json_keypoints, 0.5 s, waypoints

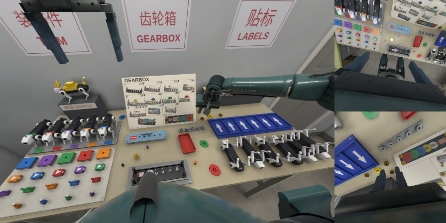R 543 -274 121, 31 -9 -95, 27 96 0, 27. L 399 119 462, 0 0 -100, 0 -100 0, 110. Base. Head -8 42. Camera 112 -12 536, 74 -10 -67, -14 -99 0
{"right": {"points": [505.8, -264.0, 235.0, 536.3, -296.8, 121.3, 549.1, -251.7, 121.3]}, "left": {"points": [399.2, 119.2, 582.1, 399.4, 54.2, 462.1, 399.3, 184.2, 462.1]}, "base": [0.0, 0.0, 0.000], "head": [-0.139, 0.731]}

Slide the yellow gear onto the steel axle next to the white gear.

{"right": {"points": [566.2, -327.7, 181.9, 585.9, -377.5, 72.0, 617.3, -343.5, 71.9]}, "left": {"points": [399.5, 119.3, 582.2, 399.6, 54.3, 462.2, 399.5, 184.3, 462.2]}, "head": [-0.140, 0.729]}
